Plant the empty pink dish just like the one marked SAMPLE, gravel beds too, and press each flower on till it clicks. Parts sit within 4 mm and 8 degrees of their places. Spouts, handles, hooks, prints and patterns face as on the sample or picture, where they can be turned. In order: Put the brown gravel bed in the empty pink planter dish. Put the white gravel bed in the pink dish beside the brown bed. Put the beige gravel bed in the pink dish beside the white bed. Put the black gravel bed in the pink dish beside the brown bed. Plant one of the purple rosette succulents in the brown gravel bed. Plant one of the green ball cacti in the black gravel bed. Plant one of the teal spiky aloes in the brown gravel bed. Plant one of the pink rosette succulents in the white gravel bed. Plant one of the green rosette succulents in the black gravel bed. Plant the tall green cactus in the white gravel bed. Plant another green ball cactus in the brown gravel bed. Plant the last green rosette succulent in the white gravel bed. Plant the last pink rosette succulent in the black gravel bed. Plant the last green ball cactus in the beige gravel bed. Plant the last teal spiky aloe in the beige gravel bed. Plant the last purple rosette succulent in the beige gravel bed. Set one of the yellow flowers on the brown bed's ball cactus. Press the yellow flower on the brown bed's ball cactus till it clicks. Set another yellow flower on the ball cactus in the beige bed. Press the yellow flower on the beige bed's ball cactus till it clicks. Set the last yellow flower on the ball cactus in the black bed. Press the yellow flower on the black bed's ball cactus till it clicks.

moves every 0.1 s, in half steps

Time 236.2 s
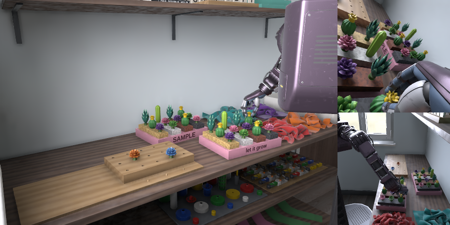C515 R591582553490599495402491519011t513529604i520553606m505552605r492535550l482534545e623492508

Rt500498500i500502500m500502500
Rt500496500i500504500m500504500
Rt500491500i500510500m500509500r500500501l500500501
R498496498i500507499m500507500r500499502l500500502
R498486500502500498500r500498503l500500503
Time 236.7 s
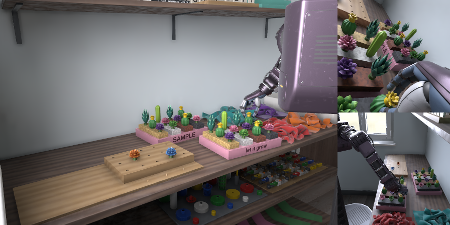C515 R591582553490599495402491519028t513520604i520561605m505560605r492534551l482534546e623492508

R496476497503500494500r500498503
R495470495506500487500t500499500r500500502
R494470497509500481500l500500501
R494480499t500499500r500500501
Rr500500502
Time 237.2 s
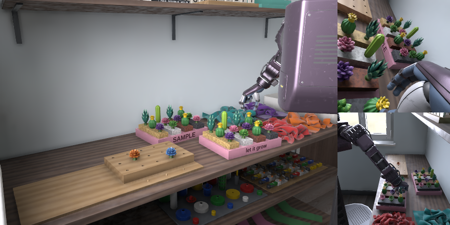C515 R590576553500600500402500519030t513519604i520561605m505561605r492533554l482534548e625484507

Rl500499502
R498498498
hold
R498498498500500498500i499499500
hold
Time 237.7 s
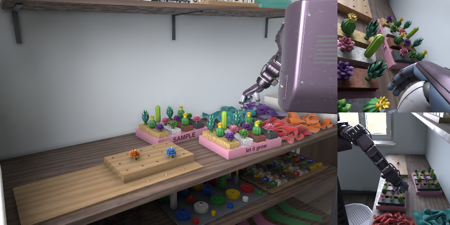C515 R590576553500600500402500519030t513518604i520561605m505561605r492533555l482533550e625484507

hold
hold
Rt500504500i500496500m500495500
R498500498
R498502498i500496500m500495500
Rt500503500i500496500m500495500
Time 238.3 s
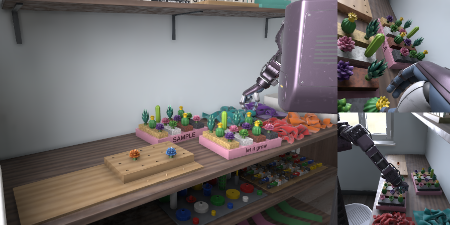C515 R590577553500600500402500519022t513522604i520556605m505556605r492533555l482533550e624484507

R496502497t500503500i500496500m500495500
Rt500503500i500496500m500495500
R498502498t500503500i500496500m500495500
Rt500503500i500496500
R498504498t500504500i500496500
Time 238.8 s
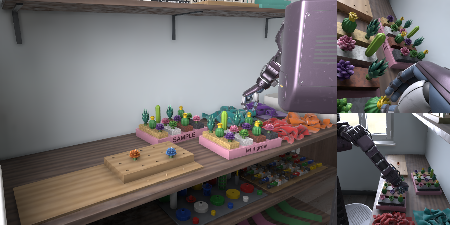C515 R590577553500600500402500519011t513526604i520550605m505548605r492533555l482533550e624485507

R498506498t500504500
R498508498t499504500
R498508498t500502500m500499500
R498512498t500507498i499496499m500497499r500501498l501500498
R498514498t501514495i499493498m499495498r500500497
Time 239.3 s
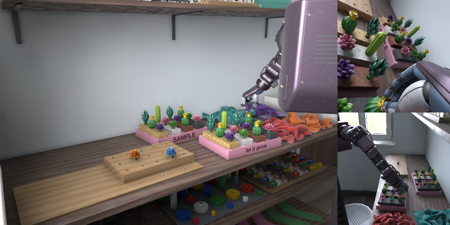C515 R590578553500600500402500519003t513531604i519547605m505545604r492534555l482533550e624486507

Rt502515494i499493497m499495498l501500498
R498510500t501508497i499496498m500497499r500500498l500500498
Rt501502499i500497499m501500501r500500498l500500498
Rl500500498
Rm500501501r500501499l500501499
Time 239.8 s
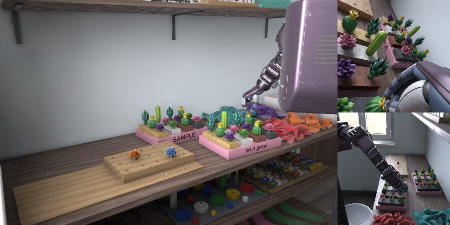C515 R590579553500600500402500519000t513533603i520546605m505541602r492533551l482533546e624486507

R498496500t500499501i500502501m500506503
R498474498t500482504i502518504m501522506r500500501l500500501
R497444493t500463502i503534502m501538504r500499503l500500502
R497420481t500461499i499536498m500536501l500500502
R498414461i498524495m499527497
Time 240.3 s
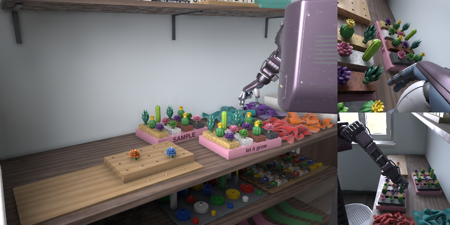C515 R590570552500600500402500519063t513501606i522578608m506576608r492533553l482534548e626478504

R500422439r500500502l500500501
R499440421l500499502
R499458409
R499472407r499501501
R498480413
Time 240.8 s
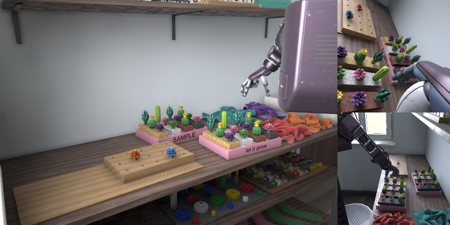C515 R591555532500600500402500519081t513490603i520585606m505589605r492533555l482533550e633461491

R500484429
R499488445
R497492467
R496496485
hold
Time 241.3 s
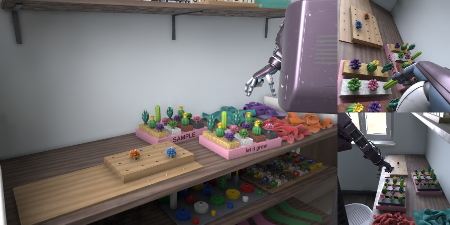C515 R591552520500600500402500519081t513490603i520585606m505589605r491534556l482533550e636456483

hold
R498500498
hold
hold
hold
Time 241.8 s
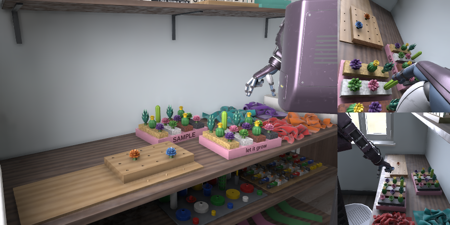C515 R591552520500600500402500519081t513490603i520586605m505589605r491534556l482533550e636456483

hold
hold
hold
hold
hold
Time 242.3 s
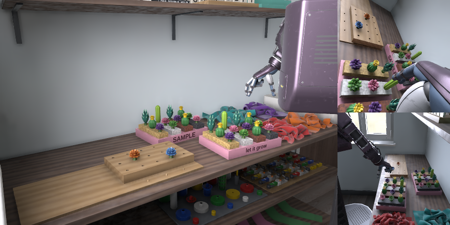C515 R591553520500600500402500519081t513490603i520586605m505589605r491534556l482533550e636456483

hold
hold
hold
hold
Ri500503499
done
